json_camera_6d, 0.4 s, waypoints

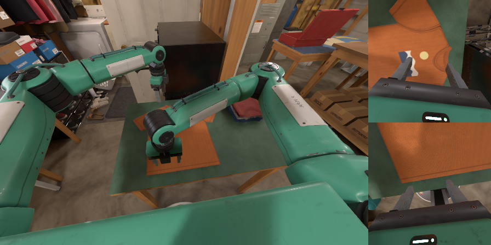R -64 150 477, 0 67 74, 99 -11 10, 75. L -122 -149 658, 0 66 75, 15 -75 65, 78. Base. Head -9 49. Camera 549, 0 -66 -75
{"right": {"position": [-0.064, 0.150, 0.477], "rotation": [-0.147, -0.736, 0.661, 0.989, -0.107, 0.101], "gripper": 0.075}, "left": {"position": [-0.122, -0.149, 0.658], "rotation": [-0.989, -0.112, 0.098, 0.149, -0.745, 0.650], "gripper": 0.078}, "base": [0.000, 0.000, 0.000], "head": [-0.150, 0.850]}

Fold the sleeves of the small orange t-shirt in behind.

{"right": {"position": [-0.070, 0.159, 0.485], "rotation": [-0.147, -0.736, 0.661, 0.989, -0.107, 0.102], "gripper": 0.071}, "left": {"position": [-0.127, -0.139, 0.684], "rotation": [-0.895, -0.336, 0.293, 0.446, -0.676, 0.587], "gripper": 0.073}, "base": [0.000, 0.000, 0.000], "head": [-0.151, 0.850]}
